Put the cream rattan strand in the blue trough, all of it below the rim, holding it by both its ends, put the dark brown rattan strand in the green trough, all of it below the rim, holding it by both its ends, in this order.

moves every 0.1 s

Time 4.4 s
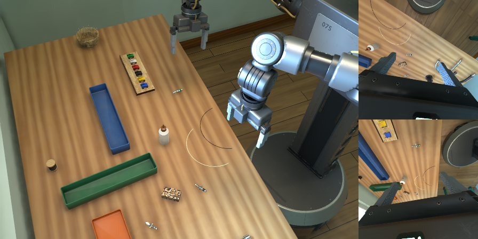C553 R509727500494595470587520545110e531643578 L547716404500600500561500421110e605643383

R500490487494468513500e498516512
R500489487494467515500e498517512
R499487488494466517500e499518513
R499486489494466518500e500519513
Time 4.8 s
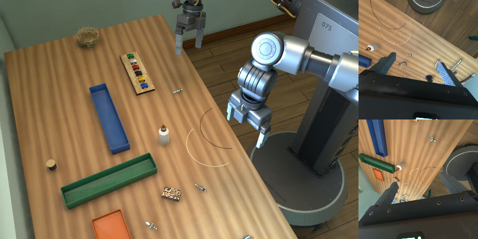C553 R509723496492592461559536572110e530649583 L547716404500600500561500421110e605643383

R499485489494466519500e500519513
R499485489495466521500e500518512
R498484491495467523500e500521511
R498483492495467525500e501523512
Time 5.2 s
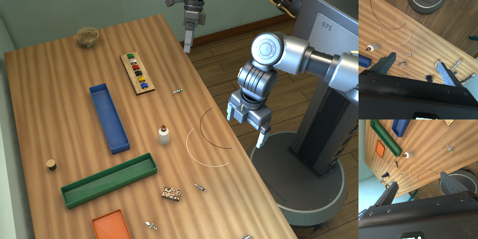C553 R508716492487585448503552585110e530657587 L547716404500600500561500421110e605643383

R497481494495468526500e503522513
R497480495496468528500e503521512
R496480496497469529500e503521512
R496480498498470530500e503522511
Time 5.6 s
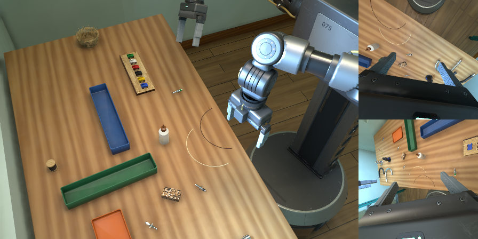C553 R507709490481576438450547573110e531665592 L547716404500600500561500421110e605643383

R495479500498471532500e505524513
R495479502499472534500e505525512
R494480504500474535500e505526512
R493481507500476535500
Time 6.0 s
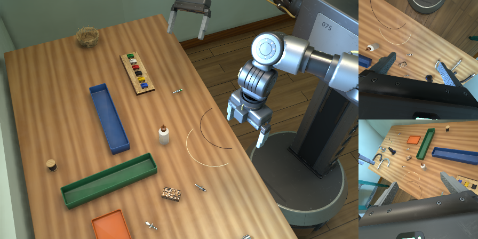C553 R505702491475567430416521550110e533674597 L547716404500600500561500421110e605643383

R491483511500479534500
R488492515499483529500
R488507513497490515500e508546508 Le500501500
R491522506495496499500e502546501
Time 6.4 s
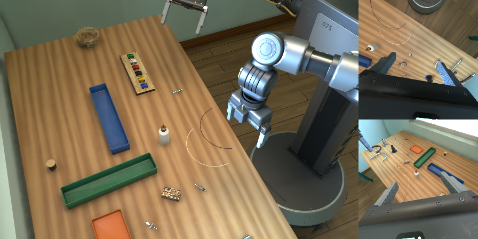C553 R501700496470554422405489529110e536689602 L548716404500600500561500421110e605643383

R495529496493500486500e497541494
R500533488493502480500e494536490
R503532482494501479500e492533487
R507531477495499479500e488530482
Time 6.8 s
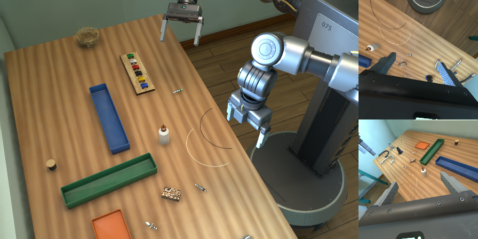C553 R500712491483553417406515529110e535704598 L547716404500600500561500421110e605643383

R510527473496498480500e486527479
R513526469497496481500e484524476
R517525464498495482500
R519522462499494483500e480519468
